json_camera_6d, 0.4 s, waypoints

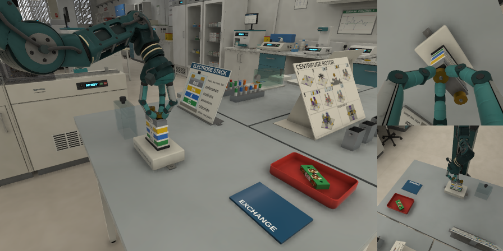R -85 -38 644, 0 91 41, -83 -23 51, 18, tips 0 -17 152, 16 9 152, -15 9 152. Base. Camera 385, 0 -91 -41
{"arm": {"position": [-0.085, -0.038, 0.644], "rotation": [-0.561, 0.339, -0.755, -0.828, -0.235, 0.509], "gripper": 0.018, "thumb": [0.000, -0.017, 0.152], "index": [0.016, 0.009, 0.152], "middle": [-0.015, 0.009, 0.152]}, "base": [0.000, 0.000, 0.000]}

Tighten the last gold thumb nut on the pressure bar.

{"arm": {"position": [-0.086, -0.039, 0.644], "rotation": [-0.721, 0.282, -0.633, -0.693, -0.296, 0.657], "gripper": 0.003, "thumb": [0.000, 0.002, 0.141], "index": [-0.010, -0.006, 0.135], "middle": [0.009, -0.006, 0.135]}, "base": [0.000, 0.000, 0.000]}
